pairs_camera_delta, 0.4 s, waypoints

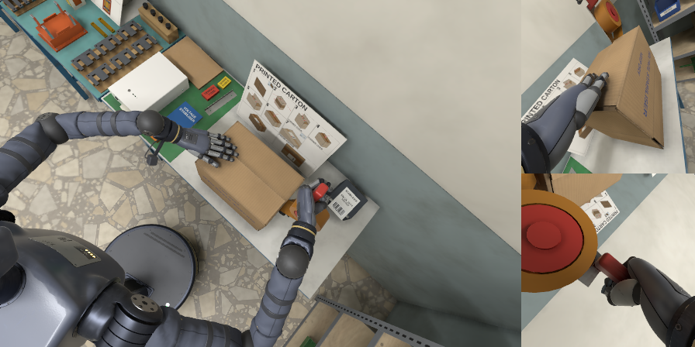R 187 37 734, 86 -42 28, -50 -80 33, 0, tips 24 60 108, 21 40 76, 6 36 72, -8 30 70, -22 40 90. L -182 -57 953, 14 31 94, -98 -10 18, 30, tips 56 -104 74, 27 -145 93, 4 -153 102, -18 -145 98, -40 -123 85. Base. Camera 1969, 13 -28 -95

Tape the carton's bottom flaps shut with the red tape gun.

R: position x=-3 y=-15 z=-26 rotation rx=-0.3 ry=-0.7 rz=+0.3 thumb thumb_x=+4 thumb_y=+17 thumb_z=-14 index index_x=-1 index_y=-4 index_z=-3 middle middle_x=+0 middle_y=+1 middle_z=-1 ring ring_x=+0 ring_y=-1 ring_z=-3 little little_x=+0 little_y=+1 little_z=-1 | L: position x=-3 y=+1 z=+7 rotation rx=+0.0 ry=-2.2 rz=+0.7 grip=-15 thumb thumb_x=-1 thumb_y=+0 thumb_z=+0 index index_x=+0 index_y=+3 index_z=+5 middle middle_x=+1 middle_y=+9 middle_z=+9 ring ring_x=+1 ring_y=+0 ring_z=+0 little little_x=+1 little_y=+0 little_z=-1 | base forward=+0 left=+0 turn_left=+0.0
